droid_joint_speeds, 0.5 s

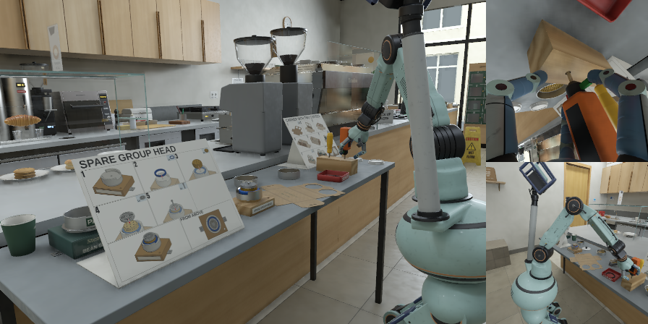R joints 38 20 109 61 20 -100, 480 -323 110, 55 -16 -82, 83 21 51, 64, tips 0 -39 147, 35 20 147, -35 20 146. Torso joints 244. Base. Camera -464 1161 400, 75 -64 -19, -65 -76 -3

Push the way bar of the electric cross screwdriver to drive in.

[0.00, 0.00, 0.00, 0.00, 0.00, 0.00, 0.99, 0.000, 0.046, -0.018, -0.057, -0.034, -0.028, 0.058, -0.031, -0.028, 0.000, 0.000, 0.000, 0.000]
